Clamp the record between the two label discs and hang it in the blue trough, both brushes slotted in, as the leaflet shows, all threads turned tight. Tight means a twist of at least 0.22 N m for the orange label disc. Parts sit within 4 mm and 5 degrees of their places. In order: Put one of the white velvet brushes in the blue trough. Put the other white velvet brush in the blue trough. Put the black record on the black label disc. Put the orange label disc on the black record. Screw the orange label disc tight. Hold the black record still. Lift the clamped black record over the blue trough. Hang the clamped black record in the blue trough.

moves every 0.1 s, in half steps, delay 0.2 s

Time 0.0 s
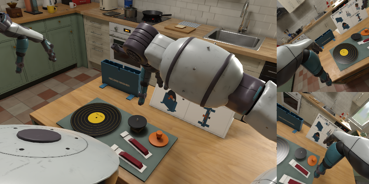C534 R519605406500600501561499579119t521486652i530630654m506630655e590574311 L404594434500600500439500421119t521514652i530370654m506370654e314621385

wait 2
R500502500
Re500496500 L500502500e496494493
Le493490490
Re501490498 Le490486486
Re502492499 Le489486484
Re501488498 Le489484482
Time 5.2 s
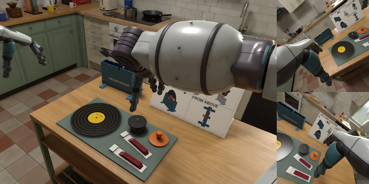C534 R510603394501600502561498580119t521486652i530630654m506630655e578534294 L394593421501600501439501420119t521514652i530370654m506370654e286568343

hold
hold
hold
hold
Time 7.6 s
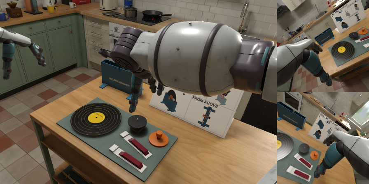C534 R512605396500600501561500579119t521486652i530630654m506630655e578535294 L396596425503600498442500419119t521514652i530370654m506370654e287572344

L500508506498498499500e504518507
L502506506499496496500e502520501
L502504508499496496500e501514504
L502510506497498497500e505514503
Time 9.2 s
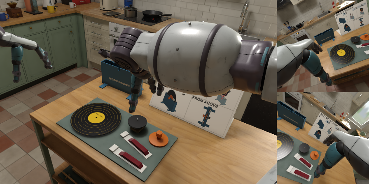C534 R512605396500600501561499579119t521486652i530630654m506630655e578534294 L401602431514599491448500415119t521514652i530370654m506370654e293588350

L515510510497498497500e515522516
L517506510497500497500e515522516
L519506509496500495500e515522515
L521506508e518520518
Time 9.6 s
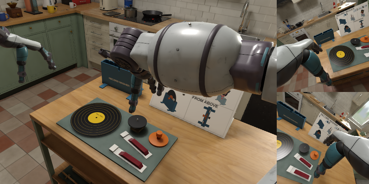C534 R512605396500600501561499579119t521486652i530630654m506630655e578534294 L405604433517598489448499414119t521514652i530370654m506370654e296592354

L522506510497498497500e518520520
L524504510497498497500e518518520
L526506509497500497500e521518521
L526504509497500497500e521518521
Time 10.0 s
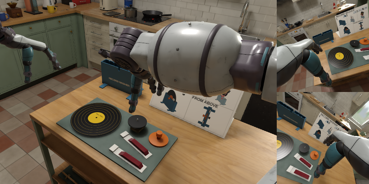C534 R512605396500600501561499579119t521486652i530630654m506630655e578534294 L409605435519597486449498414119t521514652i530370654m506370654e299595358

L526504509497500497500e521516521
L528502511497500497500e521516523
L530500510499502496500e524514524
L532500510499502496500e523516522
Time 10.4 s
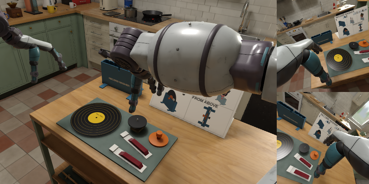C534 R512605396500600501561499579119t521486652i530630654m506630655e578534294 L415606437521596484449497414119t521514652i530370654m506370654e304598363

L532498510e524510524
L532498510498500499500e524508526
L532498510e524506526
L532494510e526508526
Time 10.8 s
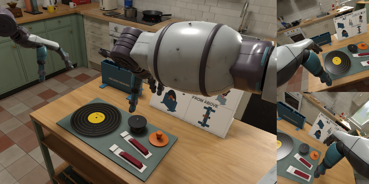C534 R512605396500600501561499579119t521486652i530630654m506630655e578535294 L422605439523596482448497415119t521514652i530370654m506370654e309600368

L534494509499502498500e526506526
L533494507e526504526
L534492509500502500500e527500528
L534492509e527498528
